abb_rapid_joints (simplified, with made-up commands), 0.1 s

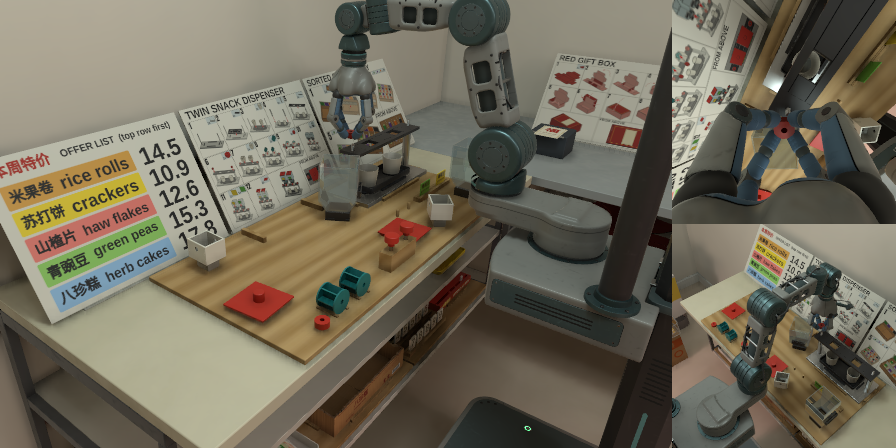R joints 1 -2 11 90 -1 78 -163, 602 5 198, 0 0 -100, -96 27 0, 20, tips 0 -19 155, 20 0 155, 0 20 155, -19 0 155. Torso joints 581. Base. Camera -133 1082 607, 52 -72 -45, -81 -59 2
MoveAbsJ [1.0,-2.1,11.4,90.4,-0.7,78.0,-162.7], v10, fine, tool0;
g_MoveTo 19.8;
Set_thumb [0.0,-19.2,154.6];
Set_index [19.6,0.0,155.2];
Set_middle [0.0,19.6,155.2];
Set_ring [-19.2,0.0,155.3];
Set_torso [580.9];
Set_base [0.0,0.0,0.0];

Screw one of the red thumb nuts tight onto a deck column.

MoveAbsJ [1.9,-2.2,11.3,92.3,0.3,76.3,-164.4], v150, fine, tool0;
g_MoveTo 5.2;
Set_thumb [0.0,-1.4,144.7];
Set_index [-9.4,0.0,137.2];
Set_middle [0.0,-10.7,135.5];
Set_ring [11.0,0.0,135.0];
